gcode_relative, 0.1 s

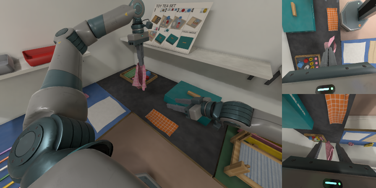R 520 131 977, 24 80 -55, -96 29 0, 60. L 580 408 1117, 0 -13 -99, -100 2 0, 2. Base. Head 38 42. Camera 121 53 1377, 58 46 -67, 62 -79 0

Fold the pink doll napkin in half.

T1 G91 G1 X1.2 Y3.9 Z-0.8 A0.6 B0.0 C0.1 S59.8
T2 G91 G1 X0.0 Y-3.2 Z1.2 A-0.1 B-0.3 C-0.6 S0.0
